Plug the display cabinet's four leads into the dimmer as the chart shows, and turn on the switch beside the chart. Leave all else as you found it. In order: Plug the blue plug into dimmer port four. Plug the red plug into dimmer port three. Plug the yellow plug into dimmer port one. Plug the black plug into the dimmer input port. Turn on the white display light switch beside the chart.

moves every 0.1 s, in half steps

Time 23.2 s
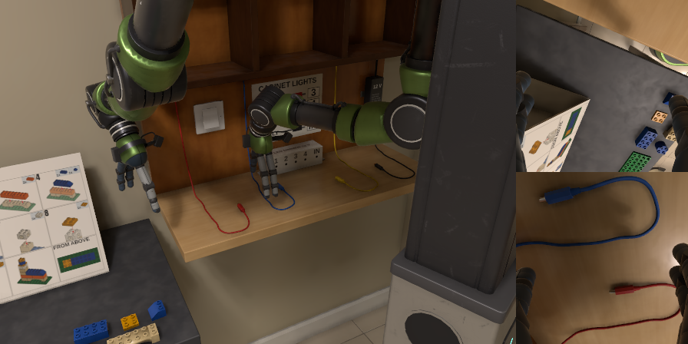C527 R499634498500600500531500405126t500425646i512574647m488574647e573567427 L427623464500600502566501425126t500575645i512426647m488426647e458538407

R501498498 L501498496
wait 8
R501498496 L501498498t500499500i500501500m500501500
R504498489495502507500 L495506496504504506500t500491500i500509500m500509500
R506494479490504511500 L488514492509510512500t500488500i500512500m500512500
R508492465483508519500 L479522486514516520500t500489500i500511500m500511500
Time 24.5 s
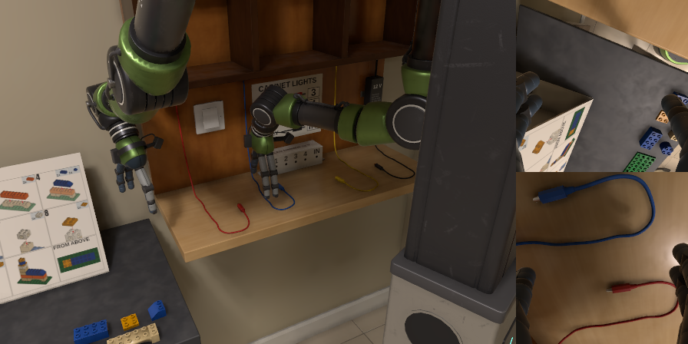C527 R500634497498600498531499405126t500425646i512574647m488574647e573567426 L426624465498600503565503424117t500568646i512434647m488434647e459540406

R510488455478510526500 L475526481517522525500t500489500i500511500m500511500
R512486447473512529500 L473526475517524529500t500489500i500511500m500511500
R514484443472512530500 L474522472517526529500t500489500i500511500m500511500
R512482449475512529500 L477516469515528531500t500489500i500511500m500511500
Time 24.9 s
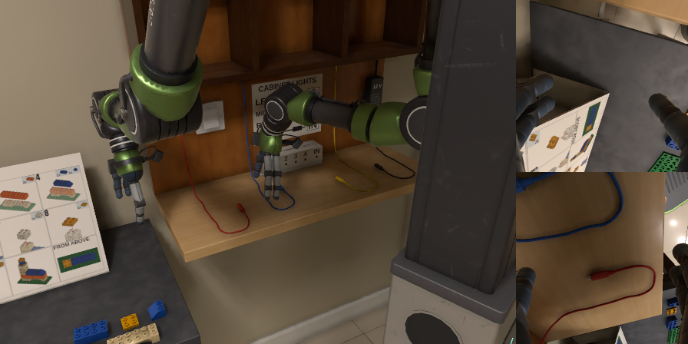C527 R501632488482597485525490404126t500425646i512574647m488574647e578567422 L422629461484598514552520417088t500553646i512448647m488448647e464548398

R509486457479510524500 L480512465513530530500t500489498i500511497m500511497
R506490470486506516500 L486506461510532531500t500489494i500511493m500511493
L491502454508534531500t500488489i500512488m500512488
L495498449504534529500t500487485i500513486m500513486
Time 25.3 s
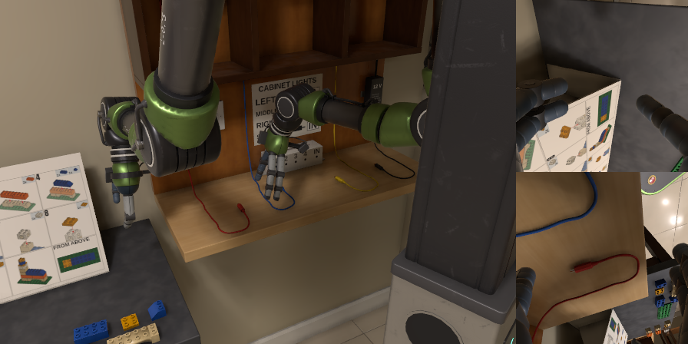C527 R502630484472594478523484404126t500425646i512574647m488574647e582566418 L419630456473593523534532411059t500539639i512463638m488463638e471556387

R501498496 L499496442503536529500t500489489i500511490m500511490
L501494437499536527500t500489494i500511495m500511495
L503494431496536528500t500490498i500510499m500510499
L502492429493534525500t500494499i500506499m500506499
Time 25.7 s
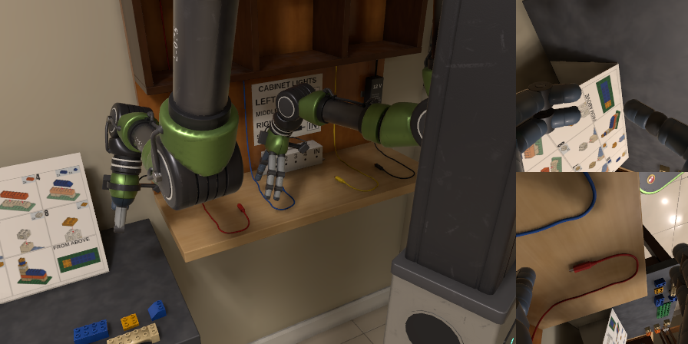C527 R502630484472593478523484404126t500425646i512574647m488574647e582566418 L419629447465589529511535407033t500526630i512476631m488476631e479563375

L501494426491532524500t500494499i500506499m500506499
L496494427492528523500t500497499i500502499m500502499
L493498425492526523500t500494497i500504498m500504498
L488498426492526523500t500498499i500501500m500501500
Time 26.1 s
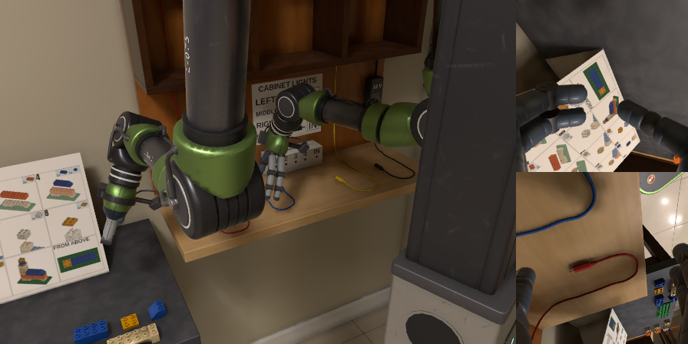C527 R502630484472594478523484404126t500425646i512574647m488574647e582566418 L418628436459586531493531405024t500521628i512480630m488480630e486566363

L486500427492524523500t500496498i500503499m500503499
L483500428493524521500t500500501i500500501m500500501
L481500429493522521500t500501502
L478502431493522521500t500502502
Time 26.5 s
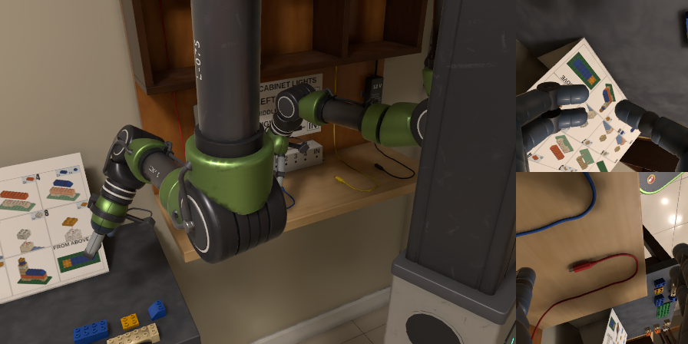C527 R502630484472594478523484404126t500425646i512574647m488574647e582566418 L415628425454582533478525406023t500520629i512481630m488481630e491567353

L476502430493522521500
L478504431493522521500
L479502429493522521500
L479502429493522521500
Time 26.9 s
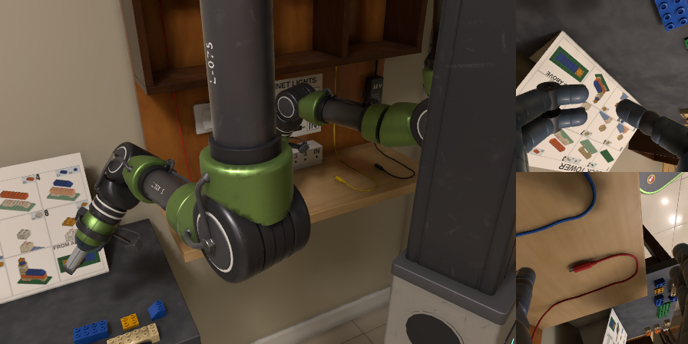C527 R502630484472594478523484404126t500425646i512574647m488574647e582566418 L411629415450579536464519408023t500521629i512480630m488480630e497567345

L481502427493522521500
L484502426493524521500
L488502426493526521500
L495502426492528523500
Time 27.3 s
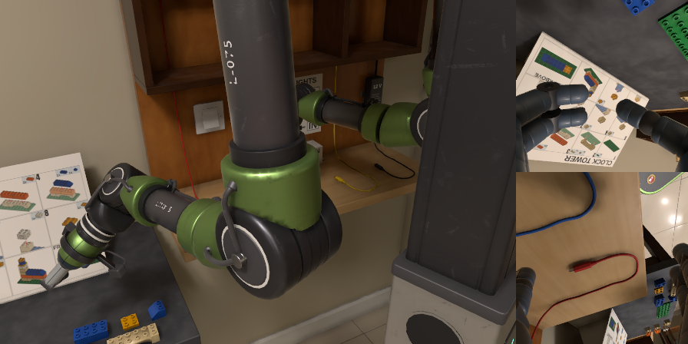C527 R502630484472594478523484404126t500425646i512574647m488574647e581566418 L408629404447575539451511413023t500521629i512480630m488480630e504566338

L501502426490530522500
L508502435491528520500
L511500445492524516500
L511500464494516511500
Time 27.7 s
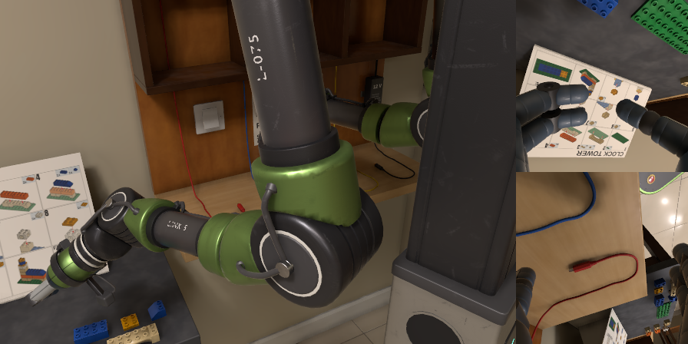C527 R502630484472594478523484404126t500425646i512574647m488574647e581566418 L409629395446572544439502421023t500521629i512480630m488480630e514564333

hold
hold
hold
hold
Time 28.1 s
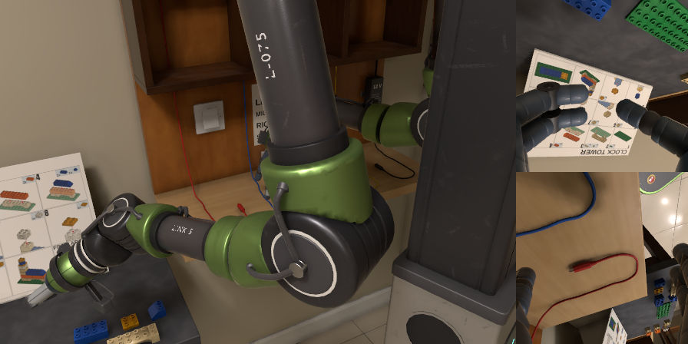C527 R502630484472594478523484404126t500425646i512574647m488574647e581566418 L409629393446571544437500423023t500521629i512480630m488480630e516563333

hold
hold
hold
R503498497 L503498497
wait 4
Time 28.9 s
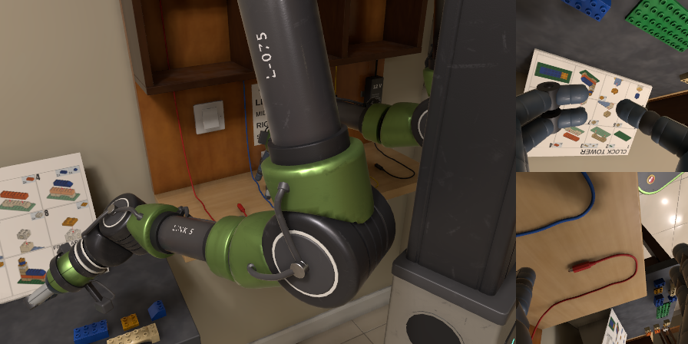C527 R502630483472594478523484404126t500425646i512574647m488574647e582566418 L409629393446571544437500423023t500521629i512480630m488480630e516563332

B500498499
B500492495
B499483490
B499473485
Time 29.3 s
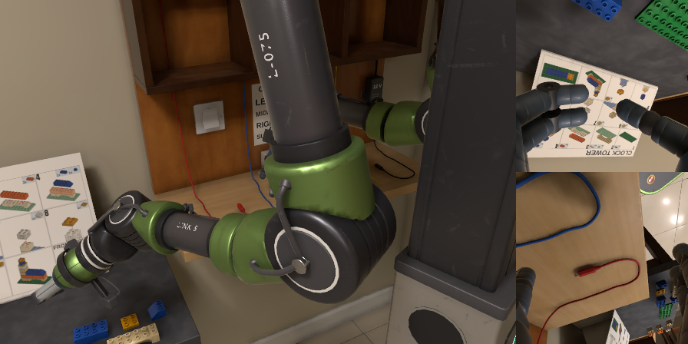C527 R505630485472594479522484404126t500425646i512574647m488574647e585566419 L411630396447571545436500424023t500521629i512480630m488480630e518563335

L507496504 B498464480
B497456475
B497449471
B497443468
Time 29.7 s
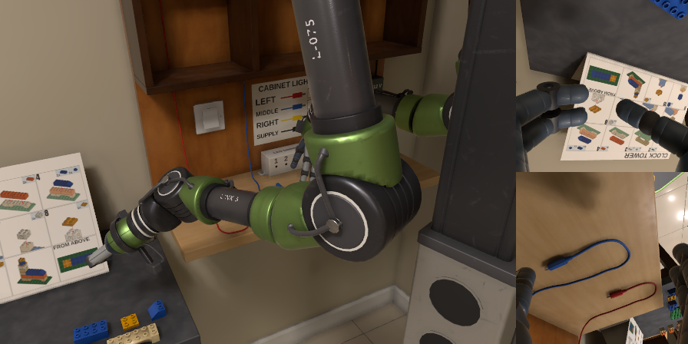C527 R530630503470594481514484402126t500425646i512574647m488574647e600566428 L429629421450571549430500429023t500521629i512480630m488480630e528563348

B496438465
B495434463
B495432462
B495430461
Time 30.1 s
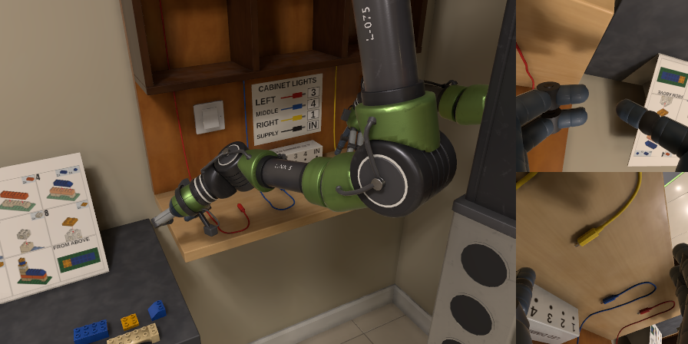C527 R564630521469594484504484401126t500425646i512574647m488574647e626566440 L455630451455571554423500437023t500521629i512480630m488480630e546563368

B495430460
B495432461
B495435463
B496439465
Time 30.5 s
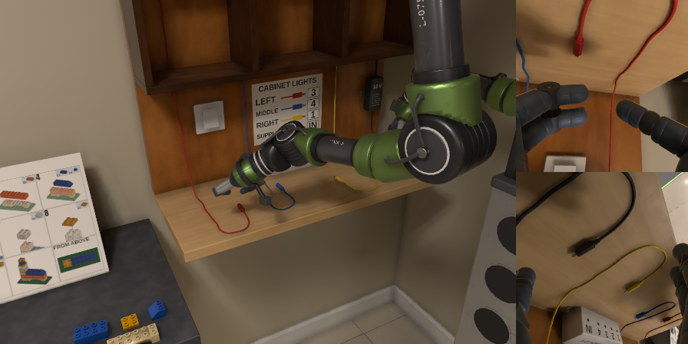C527 R601630537467593487493484402126t500425646i512574647m488574647e654566449 L486629479461571559416500445023t500521629i512480630m488480630e566563386

B496444468
B497451472
B497458476
B498466481
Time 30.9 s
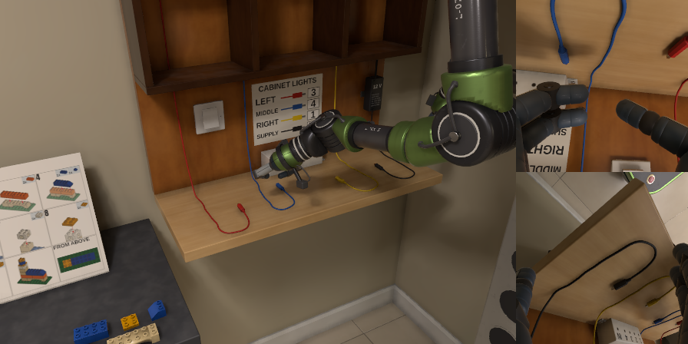C527 R629630545466593490485484402126t500425646i512574647m488574647e675566454 L509629496466571561412499452023t500521629i512480630m488480630e583563399

B499474486
B500484491
B500493495
hold
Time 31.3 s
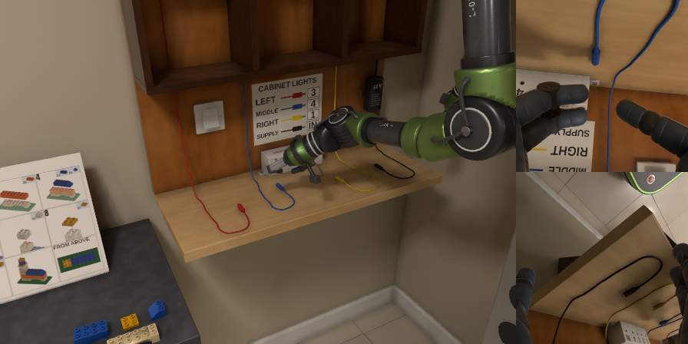C527 R637630547466593491483484403126t500425646i512574647m488574647e683566455 L516629501468571562411499454023t500521629i512480630m488480630e589563403

hold
hold
hold
hold
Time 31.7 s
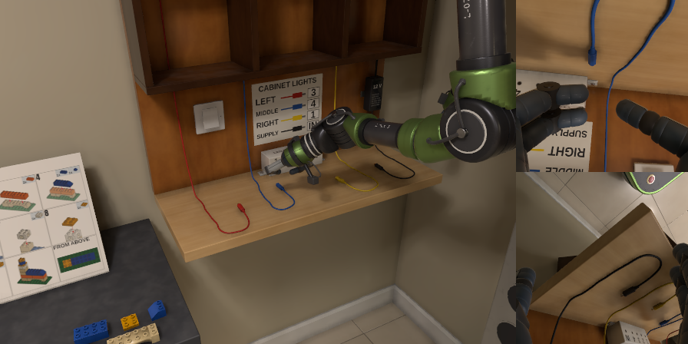C527 R636630547466594491483484403126t500425646i512574647m488574647e683566455 L515630501468571562411500454023t500521629i512480630m488480630e589563403

hold
hold
hold
hold
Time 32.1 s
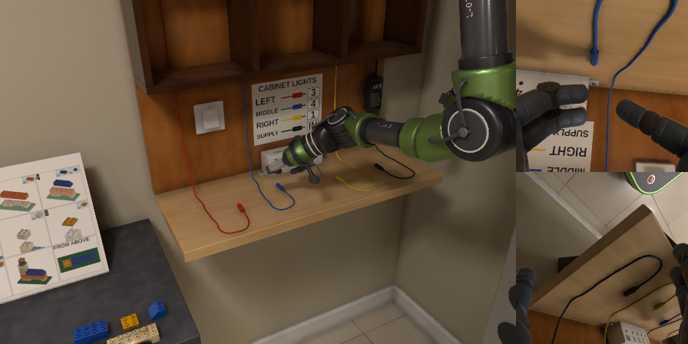C527 R636630547466594491483484403126t500425646i512574647m488574647e683566455 L515629501468571562411500454023t500521629i512480630m488480630e589563403

L502502498494500496500
L504502500485502493500
L506506502473502488500
L506508502465504484500
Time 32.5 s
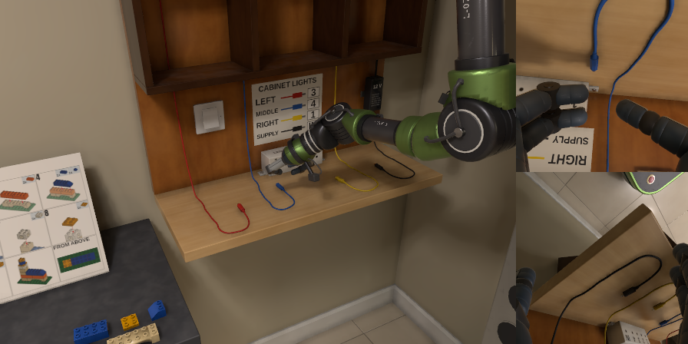C527 R636630547466594491483484403126t500425646i512574647m488574647e683566455 L515630501471577557411499455023t500521629i512480630m488480630e588563404

L508510503459504481500
L510512501454504477500
L510512503452504477500
L510512503452504475500
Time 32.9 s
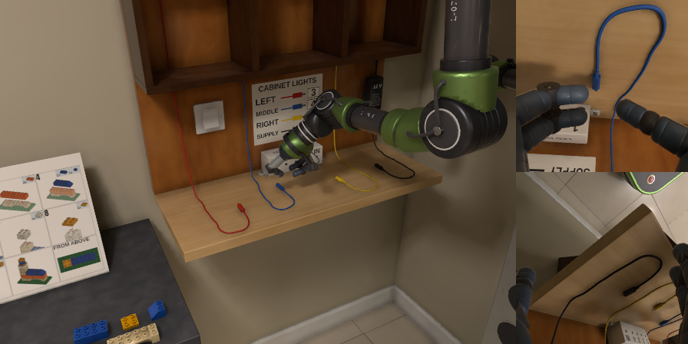C527 R636630547466594491483484403126t500425646i512574647m488574647e683566455 L517632501479589540410499456023t500521629i512480630m488480630e584566411

L510512503454504477500
L510510501456504477500
L508510501463504482500
L506506502471504486500
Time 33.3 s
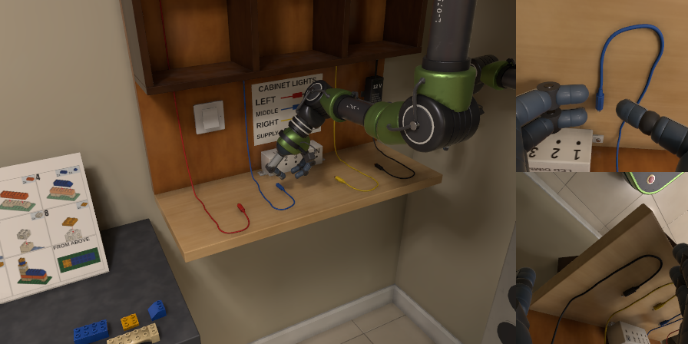C527 R636630547466594491483484403126t500425646i512574647m488574647e683566455 L518635501492598517409500459023t500521629i512480630m488480630e578567422

L504502500481502491500
L504500498
hold
hold
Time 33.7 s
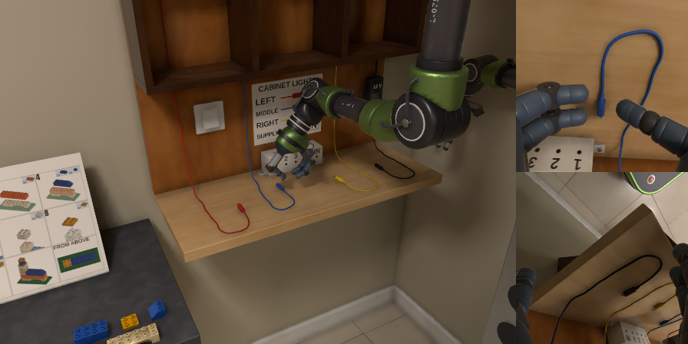C527 R636630547466594491483484403126t500425646i512574647m488574647e683566455 L519635501495599511409500459023t500521629i512480630m488480630e576567426

hold
hold
L491512519498500498500
L480524537494502496500
L472540556492504497500
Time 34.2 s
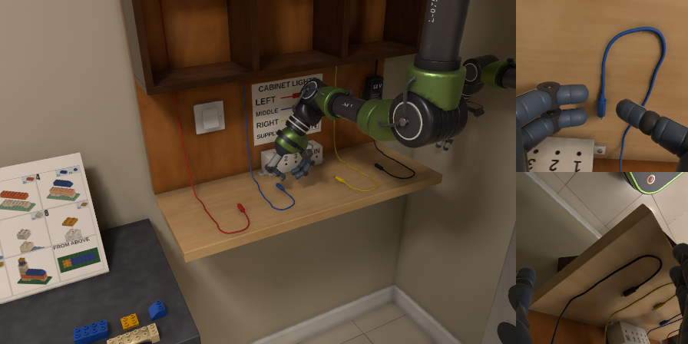C527 R636630547466594491483484403126t500425646i512574647m488574647e683566455 L518636502495599510409500459023t500521629i512480630m488480630e575567428

L468550560490504495500
L475556548490504495500
L486554529490504495500
L495546510
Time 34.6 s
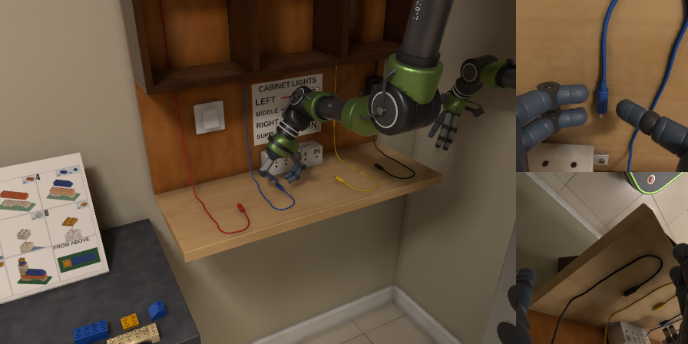C527 R636630547466594491483484403126t500425646i512574647m488574647e683566455 L514644510498600505408500461023t500521629i512480630m488480630e568566441

L498536502494502498500
L500530498496500498500
L500526500496500498500
L502520500
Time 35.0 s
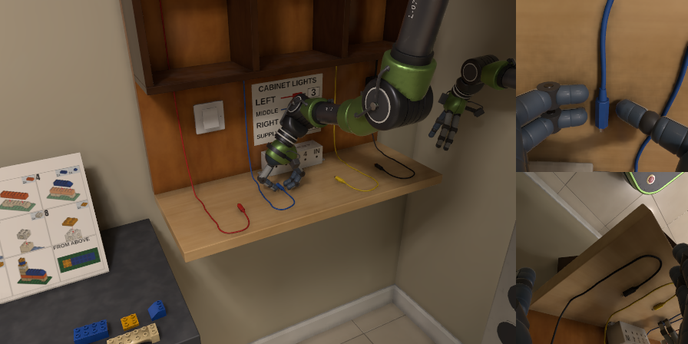C527 R636630547466594491483484403126t500425646i512574647m488574647e683566455 L513650511500600501407500462023t500520629i512480630m488480630e567565445

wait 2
Lt500502502
hold
Lt500502503i500499501m500499501
Lt500499503i500503501m500503501
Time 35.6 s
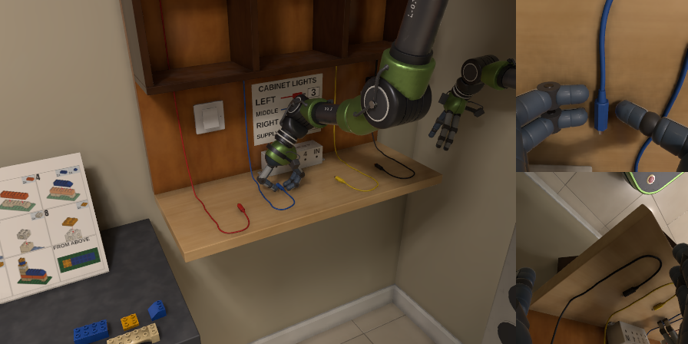C527 R636630547466594491483484403126t500425646i512574647m488574647e683566455 L513650511499600500408499462023t500520628i512481630m488481630e566565445

Lt500497502i500504501m500504501
Li500505500m500505500
Lt500496501i500505500m500505500
Lt500497501i500505500m500505500
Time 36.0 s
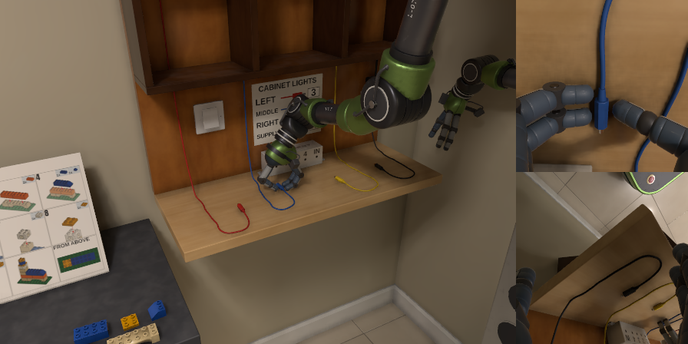C527 R636630547466594491483484403126t500425646i512574647m488574647e683566455 L513650511499600500407499462015t500518628i512485630m488485630e566565446

Lt500497501i500505500m500505500
Lt500497501i500505500m500505500
L504510496t500497502i500504501m500505501
Lt500502501i500499500m500500501
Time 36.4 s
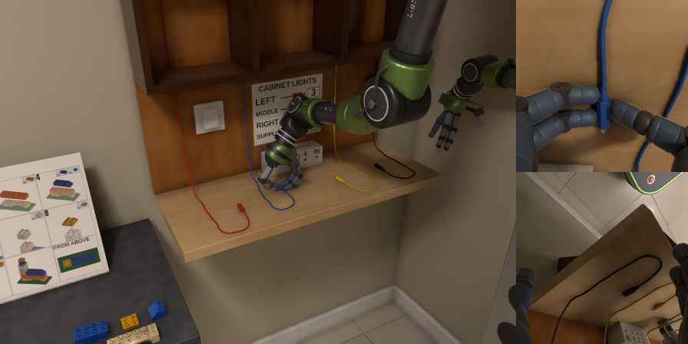C527 R636630547466594491483484403126t500425646i512574647m488574647e683566455 L513650512500600500407500462008t500515628i512490630m488490631e566565446

Lt500498499i500502498m500502498
Lt500493496i500505496m500505496
Lt500490495i500508496m500508496
hold
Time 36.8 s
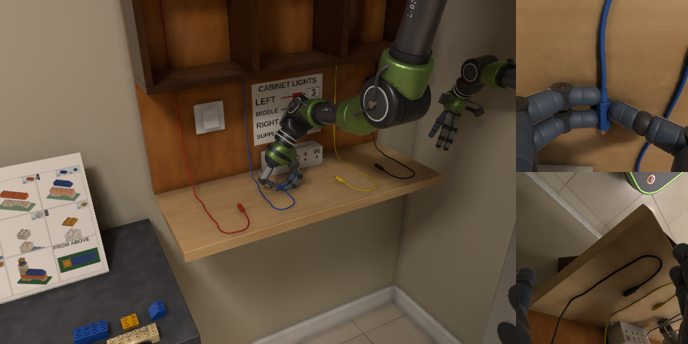C527 R636630547466594491483484403126t500425646i512574647m488574647e683566455 L513651512500600500407500462006t500514626i512490629m488490629e566565446

L504494496
L504482496
L508474501504500502500i500507497
L515468511508500505500
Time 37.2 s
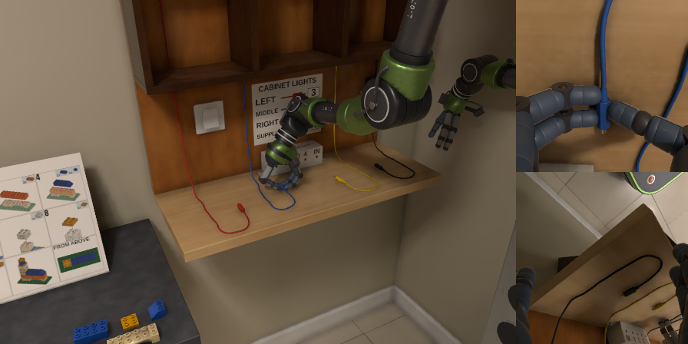C527 R636630547466594491483484403126t500425646i512574647m488574647e683566455 L514649512500600500407500462005t500513627i512491629m488490630e567565445

L532468524519502509500
L549468537529502514500
L563468550537502518500
L570472557539502517500
